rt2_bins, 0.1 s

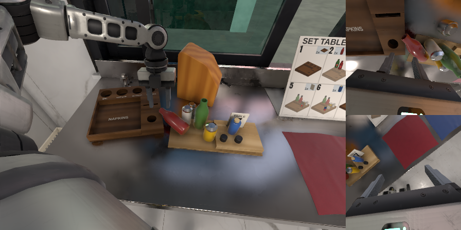R 365 -247 255, 43 0 -90, 0 -100 0, 110. L 411 289 109, -19 -15 -97, 44 -90 5, 48. Base. Head 32 47. Camera 107 43 470, 58 37 -73, 54 -84 0

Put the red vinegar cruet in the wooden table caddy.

0 128 128 128 128 128 128 0 129 127 127 125 136 139 137 128 128 128 128 128
